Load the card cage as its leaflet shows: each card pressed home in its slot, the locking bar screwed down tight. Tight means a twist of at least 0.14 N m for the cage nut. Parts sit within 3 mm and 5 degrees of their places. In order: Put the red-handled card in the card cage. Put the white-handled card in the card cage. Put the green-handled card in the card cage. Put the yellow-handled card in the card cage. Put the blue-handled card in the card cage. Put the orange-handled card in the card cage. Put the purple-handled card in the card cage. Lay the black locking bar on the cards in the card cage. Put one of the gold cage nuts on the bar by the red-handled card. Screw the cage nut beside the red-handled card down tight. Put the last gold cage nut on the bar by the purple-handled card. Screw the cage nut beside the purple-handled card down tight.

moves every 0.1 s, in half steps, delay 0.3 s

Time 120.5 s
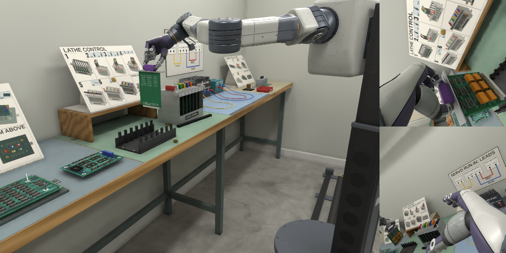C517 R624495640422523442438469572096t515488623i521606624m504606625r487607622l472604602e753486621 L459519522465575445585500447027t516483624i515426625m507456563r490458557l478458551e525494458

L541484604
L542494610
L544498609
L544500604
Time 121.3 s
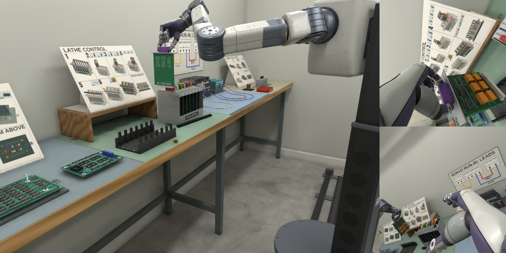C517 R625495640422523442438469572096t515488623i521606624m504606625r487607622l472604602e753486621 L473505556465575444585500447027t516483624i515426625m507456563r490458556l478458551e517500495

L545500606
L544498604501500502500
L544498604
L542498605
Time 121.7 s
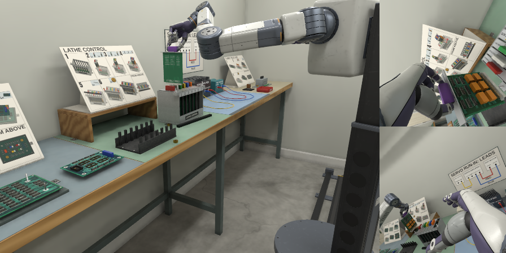C517 R624495640422523442438469572096t515488623i521606624m504606625r487607622l472604602e753486621 L480505575465575444585500447027t516483624i515426625m507456563r490458556l478458551e518500511

L543500607e543476595
L543500607
L542498605
L543502603
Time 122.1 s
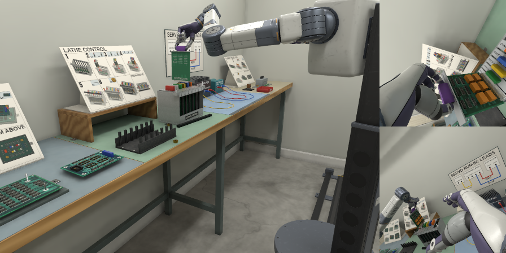C517 R624495640422523442438469572096t515488623i521606624m504606625r487607622l472604602e753486621 L490505599465575444585500447027t516483624i515426625m507456563r490458556l478458551e527496536

L535516586
L527534565
L513546534
L504546511
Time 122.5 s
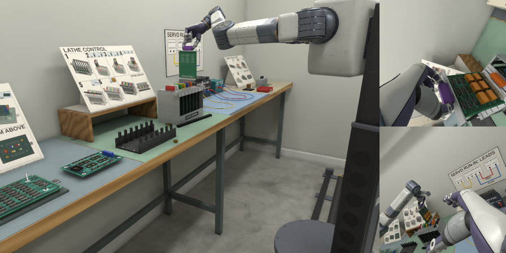C517 R625495640422523442438469572096t515488623i521606624m504606625r487607622l472604602e753486621 L497506618465575444585500447027t516483624i515426625m507456563r490458556l478458551e537492551

L499528498
hold
L502500499
hold
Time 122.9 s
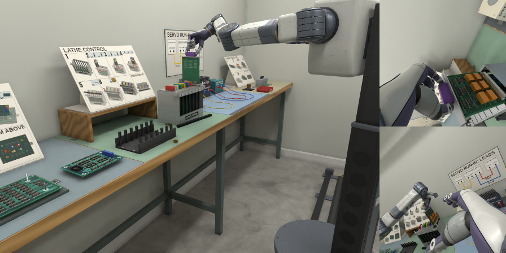C517 R625495640422523442438469572096t515488623i521606624m504606625r487607622l472604602e753486621 L500514624465575444585500447027t516483624i515426625m507456563r490458556l478458551e544494558

hold
L495504503499500498500
L491510505
L493516504499498498500
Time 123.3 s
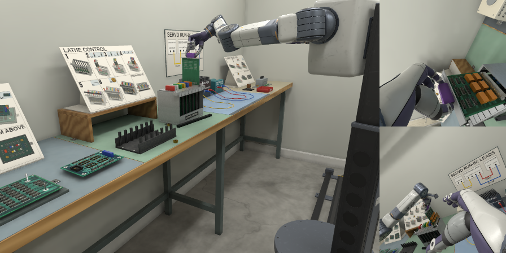C517 R625495640422523442438469572096t515488623i521606624m504606625r487607622l472604602e753486621 L500515624464575444585501447027t516483624i515426625m507456563r490458556l478458551e543495557

L499520503
L503520501t501470492m500499500r500499499
L500518500
L499510498
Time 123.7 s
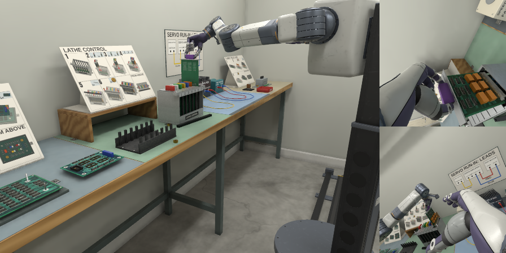C517 R625495640422523442438469572096t515488623i521606624m504606625r487607622l472604602e753486621 L499518625466575444585499448027t516483624i515426625m507456563r490458556l478458551e545496558

hold
hold
hold
L501516502t503458485i505540484
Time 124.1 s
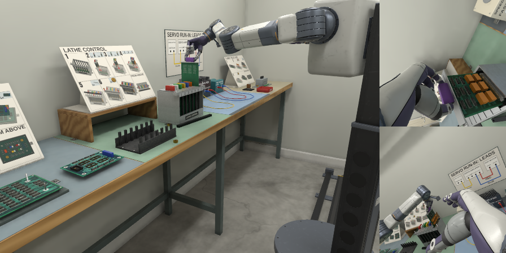C517 R624495640422523442438469572096t515488623i521606624m504606625r487607622l472604602e753486621 L499520625466575444585499448028t515483624i515426625m507455563r490457556l478458551e545497558

L501534502t504454482i506544480
L500556500t504452481i506546479
L500568500t504453481
L502580499i506547478
L501586502t506456483i507546480e508536493
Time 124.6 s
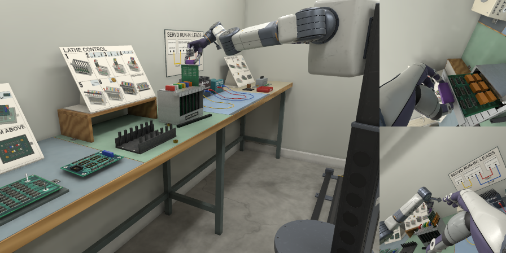C517 R625495640422523442438469572096t515488623i521606624m504606625r487607622l472604602e753486621 L499525625466575444585500448027t515482624i517426625m507455563r490457556l478458551e545499558

L498586501t505458484i506544482e508532493
L498576501t505459485i507543483
L498558501t505460486i507542484
L498542501t505462487i506541485
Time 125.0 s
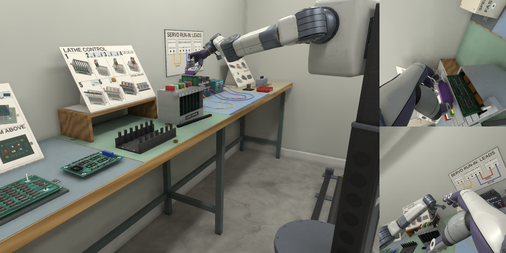C517 R625495639422523442438468572096t515488623i521606624m504606625r487607622l472604602e753486621 L499540625466575444585500448026t514481624i515425625m507455563r490457556l478458551e546506557

L498534501t505463488i507539486
L497542499t506464489i507538487
L497538502t505465489i506538487
L498538501i506536488
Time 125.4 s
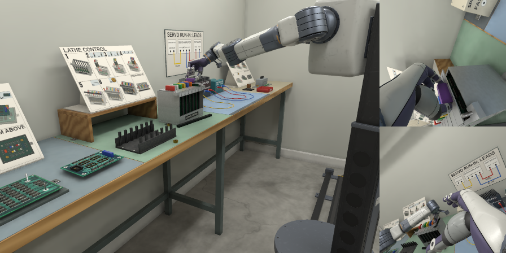C517 R625494639422523442438468572096t515488623i521606624m504606625r487607622l472604602e753486621 L499550625465575444585500448026t513481624i514425625m507455563r490457556l478458551e548510557

L497532499t506466490i506535489
L498528501i504535488
L498516504t505460486i502542483
L497494502t507458484i505544481
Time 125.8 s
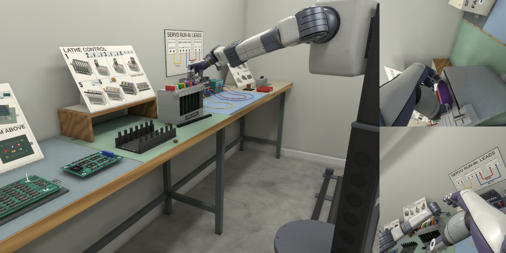C517 R626494639422523442438468571096t515488623i521606624m504606625r487607622l472604602e753485621 L499552624465575444586502448027t514482624i519426626m507455563r490457556l478458551e549512558

L498494501
L498494501
Lt505458485i506541483
Lt504460486i506540484
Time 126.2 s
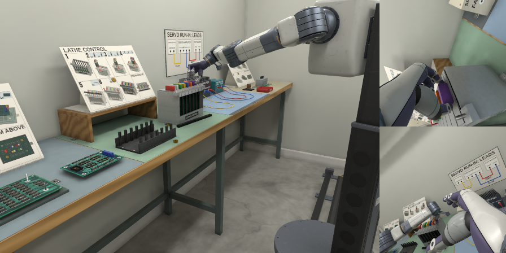C517 R625495640422523442438469572096t515488623i521606624m504606625r487607622l472604602e753486621 L499552625466575444585500448027t514482624i516426625m507455563r490457556l478458551e549512557

Lt503462487i505539485
Lt501479495i503521495
Lt501500500i501500500
L503496501t500502500i499498500
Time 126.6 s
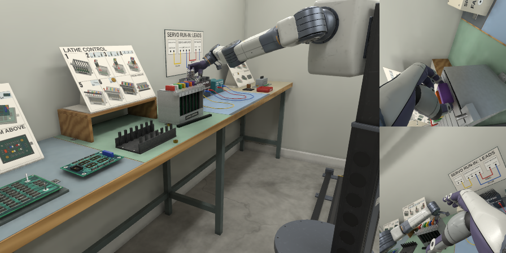C517 R624495640422523442438469572096t515488623i521606624m504606625r487607622l472604602e753486621 L499552625466575444585499447027t514482624i515426625m507455563r490457556l478458551e548512557

Lt500503500i500496500
Lt500510499i500490500m500501503r500501502l500501501
Lt500512500i500486500m500501506r500503503l500500503
Lt500507500i499492500r500502506l500501503
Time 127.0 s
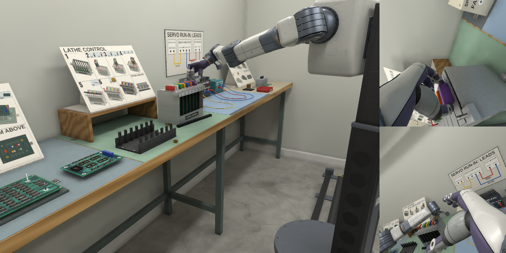C517 R624495640422523442438469572096t515488623i521606624m504606625r487607622l472604602e753486621 L499552625466575444585499447031t515485624i516424625m507455563r490457556l478458551e548512557

Lt500501500i499499500m500500506r500501504l501502506
L500494500m500500505
L500480500m500501505r500500502l500500503
L500460500t500499500r500500502l500500502
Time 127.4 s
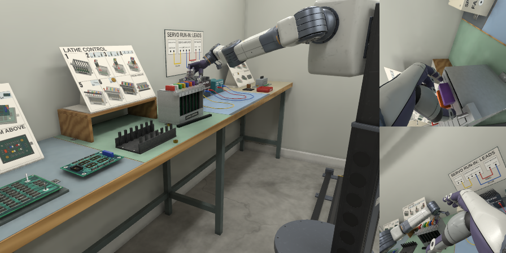C517 R625495640422523442438469572096t515488623i521606624m504606625r487607622l472604602e753486621 L499551625466575444585499447046t515495624i515412625m507456569r490460561l478459555e548511557

L500444500r500500502
L500442500r500500502
L499454498r500500502
L499470498r500500502l501501501
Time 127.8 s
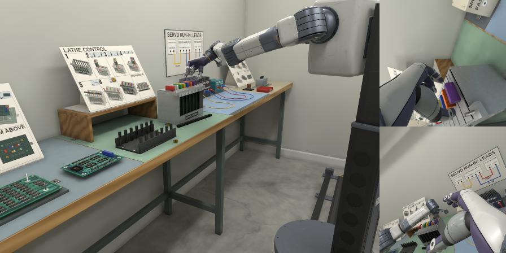C517 R625495640422523442438469572096t515488623i521606624m504606625r487607622l472604602e753486621 L499546625466575444585500447043t515493624i515414626m507457574r490460563l478460558e547510557

hold
hold
hold
hold
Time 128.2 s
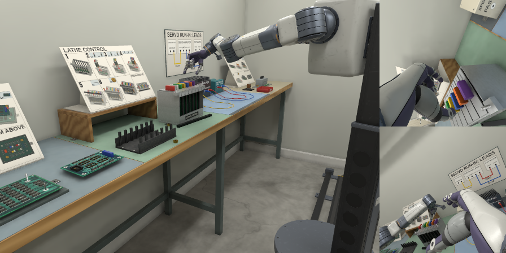C517 R625495640422523442438469572096t515488623i521606624m504606625r487607622l472604602e753486621 L499538624466575444585499447043t515493624i515414626m507457574r490460566l479461560e546506557

Lt500502500i501497500m499500504
Lt500508501i504490501m498495523
Lt500514500i506487500m498471544
Lt500516499i506488499m501446544
Lt500511498i504491498m503448527
Li503493499m501463507
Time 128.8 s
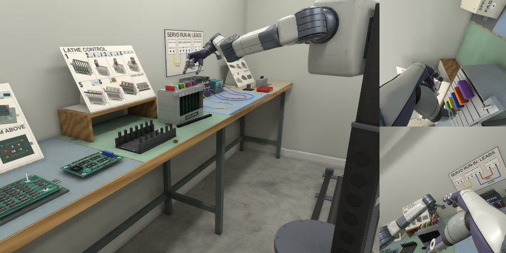C517 R625495640422523442438469572096t515488623i521606624m504606625r487607622l472604602e753486621 L499538624466575444585499448047t515496624i516410626m505457581r490460566l479461560e546506557

Lm500483500
Lt500501500
hold
hold
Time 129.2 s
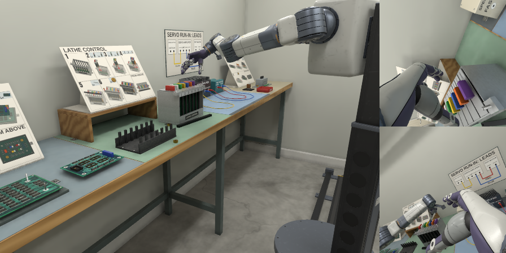C517 R625495640422523442438469572096t515488623i521606624m504606625r487607622l472604602e753486621 L499538624466575444585499448096t515511623i523395624m507401626r490460566l479461560e546506557

hold
Lt507496502i501495498m500499500
Lt537474501i501489495m500491499r500501508l500500502
Lt558443487i502473485m499474493r498488538l499499517
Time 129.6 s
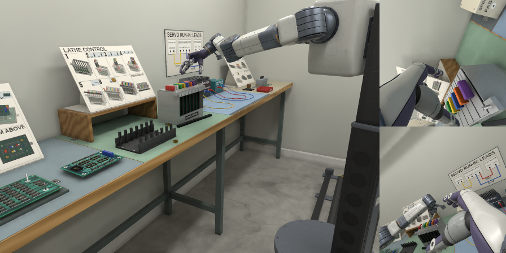C517 R625495640422523442438469572096t515488623i521606624m504606625r487607622l472604602e753486621 L499538624466575444585499448096t515512623i523396625m506394625r490460566l479461560e546506557

Lt551418467i503465475m499466486r494443553l492475541
Lt511412453i502471477m498470484r493400524l480432533
Lt482436462i501483483m499479484r495409494l480419506
Lt481469481i500497496m499491492r499458485l488446488
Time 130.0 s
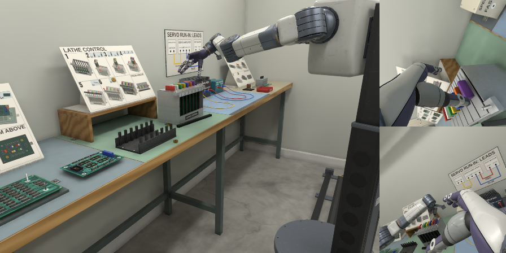C517 R625495640422523442438469572096t515488623i521606624m504606625r487607622l472604602e753486621 L499538624466575444585499448084t564476619i525379617m506376622r489458591l479462571e546506557

Lt490491495i499503503m500498498r500491493l498482489
Lt499507505i493525520m499527517r500511508l501497497
Lt493521512i490557526m499573516r502550515l503522512
Lt481535511i493577518m501598480r506589491l511562507
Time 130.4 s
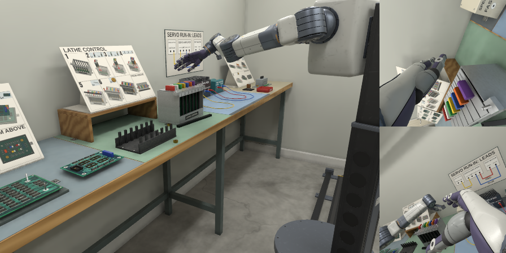C517 R625495640422523442438469572096t515488623i521606624m504606625r487607622l472604602e753486621 L499538624466575444585499448030t561400576i526360601m504350605r483363605l460383591e546506557

Lt469544500i498561506m503575453r507582460l516575479
Lt471536493i500533497m502533455r501545450l513553461
Lt482522493i500509498m501506480r500511471
Lt491507496m500501494r501501490
